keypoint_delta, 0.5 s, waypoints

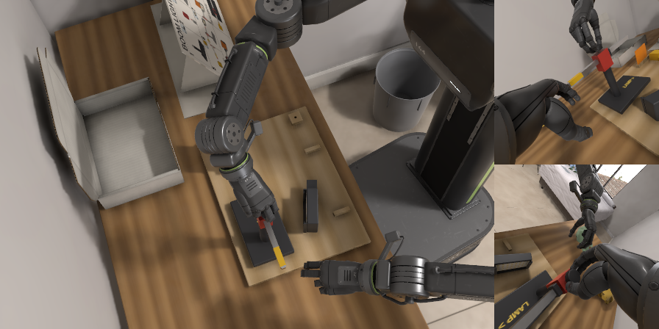R -48 1076 459, -1 100 1, 60 1 -80, 20, tips 13 24 104, 20 56 105, 5 56 105, -8 34 51, -17 33 46. L 70 1140 340, -30 92 24, 95 31 1, 52, tips 13 -7 104, 20 -71 105, 5 -72 105, -9 -34 55, -18 -33 50. Base. Camera 1289, -6 89 46, 100 7 0

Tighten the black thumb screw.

R500500501539500489466500508t502515495i499493498m500492497r500500497l500501497 L499500500498498500506502500t500500500i500500500m500500500r500500500l501500499 B500500500
